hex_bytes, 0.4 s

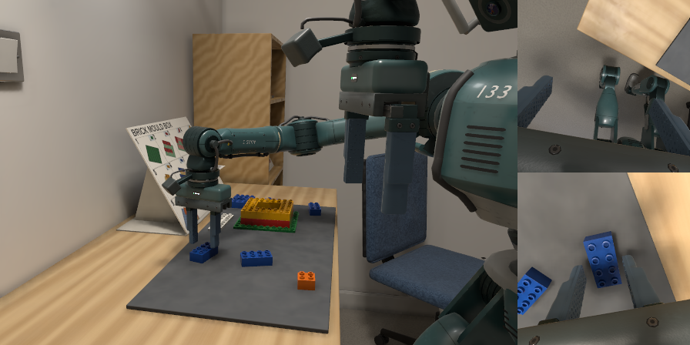R -112 320 841, 1 100 1, -90 0 43, 42. L 117 97 417, 0 100 0, -8 0 100, 110. Base. Camera 368, 0 20 98, 100 -2 0

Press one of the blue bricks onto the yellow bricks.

7FF8048CD8008008009D7800800800800800800000800800800
